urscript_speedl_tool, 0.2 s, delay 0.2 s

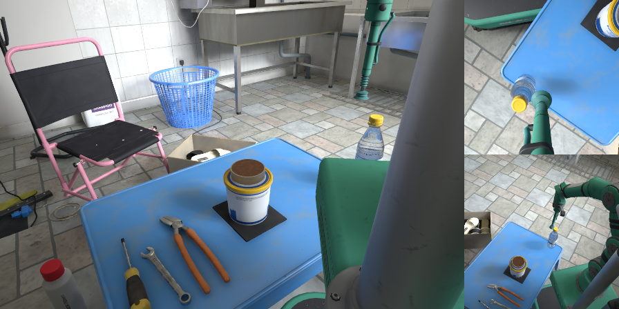R 289 218 640, -1 100 0, -98 -1 18, 40. Camera 889, -2 49 87, 100 4 0

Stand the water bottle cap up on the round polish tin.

speedl(in_tool([-0.030, -0.059, 0.026, 0.00, 0.00, 0.00]), a=5)
rq_move(0)
